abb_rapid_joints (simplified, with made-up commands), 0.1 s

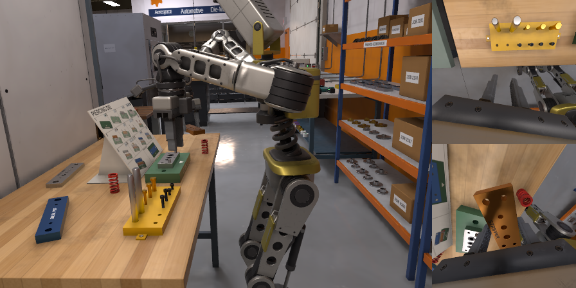R joints -34 130 16 123 126 -51 95, 332 -248 991, -12 22 -97, -88 -48 0, 56. L joints 105 85 -88 117 99 -104 12, 338 383 1082, 0 0 -100, -35 -94 0, 28. Torso joints 451. Base. Camera 254 1174 1283, -2 -97 -25, -100 3 -4
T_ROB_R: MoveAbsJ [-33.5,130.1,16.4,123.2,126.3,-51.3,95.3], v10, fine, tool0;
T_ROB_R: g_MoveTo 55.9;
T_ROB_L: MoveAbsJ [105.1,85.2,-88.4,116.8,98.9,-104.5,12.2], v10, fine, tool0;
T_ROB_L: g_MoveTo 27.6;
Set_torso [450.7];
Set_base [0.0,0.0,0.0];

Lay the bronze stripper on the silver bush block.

T_ROB_R: MoveAbsJ [-33.0,130.0,16.5,123.2,126.6,-51.7,95.3], v150, fine, tool0;
T_ROB_R: g_MoveTo 45.8;
T_ROB_L: MoveAbsJ [105.1,85.5,-88.4,116.9,98.8,-104.4,12.1], v150, fine, tool0;
Set_base [0.0,0.0,-3.1];
